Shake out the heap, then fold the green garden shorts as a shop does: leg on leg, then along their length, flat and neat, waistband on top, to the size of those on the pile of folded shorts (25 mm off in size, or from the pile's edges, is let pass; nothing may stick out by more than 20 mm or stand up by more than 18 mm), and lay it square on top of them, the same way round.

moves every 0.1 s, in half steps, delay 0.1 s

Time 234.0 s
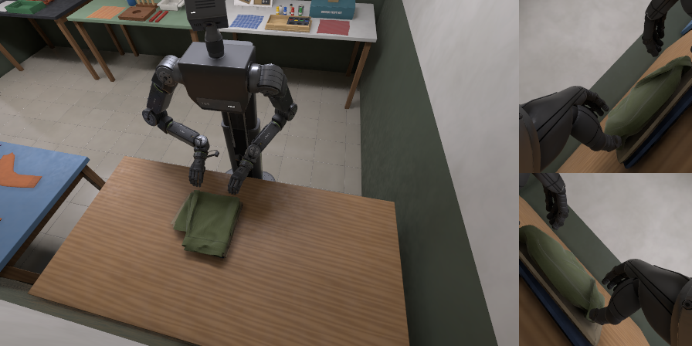C555 R418736401491576436503436423045t513510604i517568605m503568606r490569602l477570592e356699481 L460736390477576440540564566046t513490604i518432605m503432605r489432602l477430592e527702487

R505478517 L505476517
R502484511 L502484511
L502492506
hold
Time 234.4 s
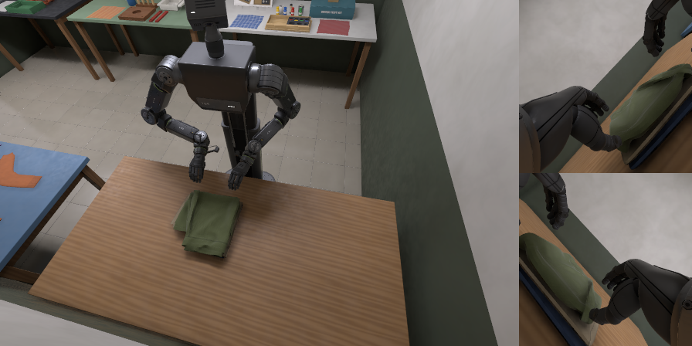C555 R419733403491577436503436423045t513510604i517568605m503568606r490569602l477570592e355698483 L461733392477576440540564566046t513490604i518432605m503432605r489432602l477430592e529700488

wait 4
R502500499 L502500499
hold
hold
hold
R496492498504500499500 L502494496504500499500
R489484494509500498500 L504484489509500498500
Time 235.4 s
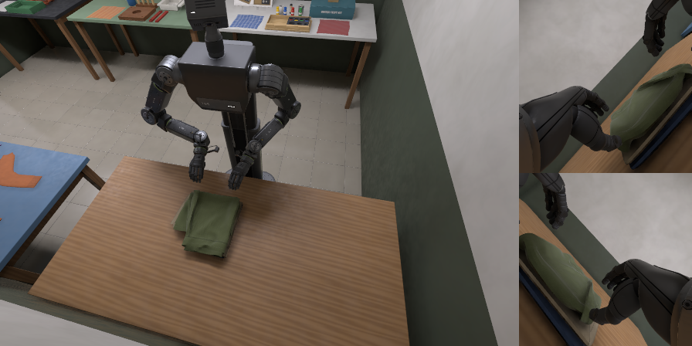C555 R419733403491577436503436423045t513510604i517568605m503568606r490569602l477570592e355698482 L461733392477576440540564566046t513490604i518432605m503432605r489432602l477430592e530700488

R480470486517502495500 L509470476517500498500
R470458478525502492500 L514458467526500496500
R461442470533500489500 L517444456534500494500
R454432466539500487500 L518434450542502490500
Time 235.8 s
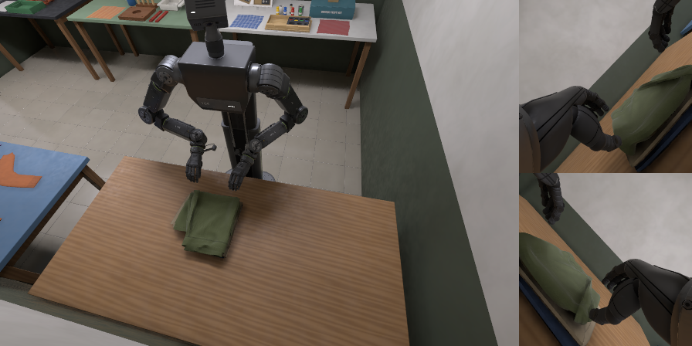C555 R416729401492582443501443418045t513510604i517568605m503568606r490569602l477570592e352696481 L462729389478581446540558571046t513490604i518432605m503432605r489432602l477430592e539701476

R450426464542500487500e443444444 L518430447545502490500
R447426464542500487500e445438437 L519428449546502489500
R448426465543500486500 L519426449545502490500
R450428467543500486500 L519426449545502490500e497478359
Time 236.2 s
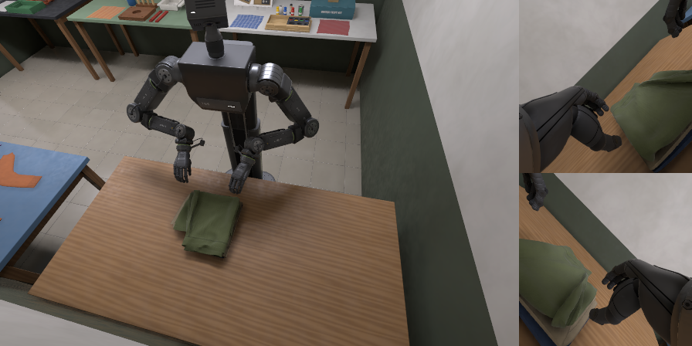C555 R406716395500594466497466406045t513510604i517568605m503568606r490569602l477570592e341685470 L466716380483594470543534584046t513490604i518432605m503432605r489432602l477430592e548699445

R455432470539500487500 L516432454542502493500e499462362
R459440475535500488500 L515440460537500494500e516434366
R470454481526500490500 L513454470527500495500e526426390
R479468489518500493500e483462478 L511466479520500496500e524434421
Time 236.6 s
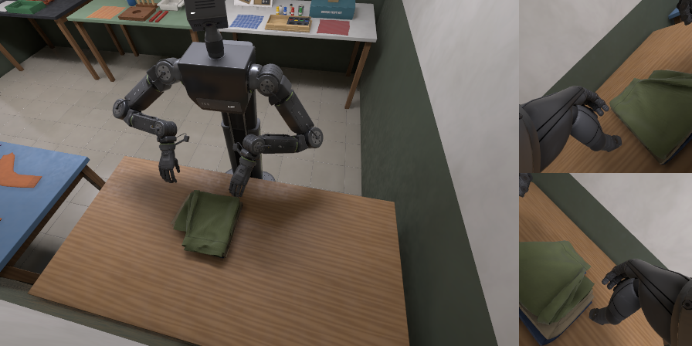C555 R399707390506599486496486401045t513510604i517568605m503568606r490569602l477570592e336677464 L468707373487599491545514588046t513490604i517432605m503432605r489432602l477430592e548694428

R490482495510500496500 Le514460458
hold
hold
hold
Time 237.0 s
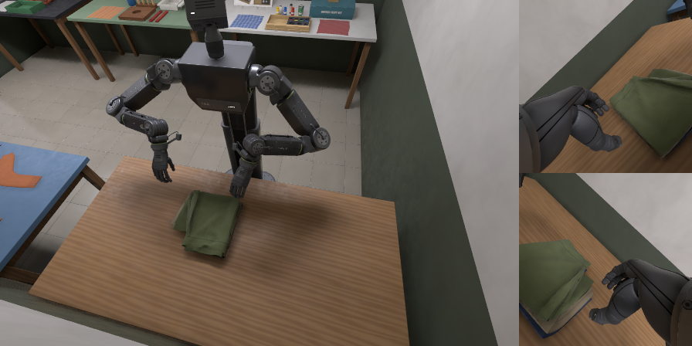C555 R397702389509599494495495400045t513510604i517568605m503568606r490569602l477570592e334672460 L470703370489599500545505589046t513490604i517432605m503432605r489432602l477430592e552686418

hold
hold
Lt513495501i501491500m500497501r500499500
L501498502t535475494i502475496m500483502r500490500l499497499
Lt544456481i504458484m500462497r499472497l496488496
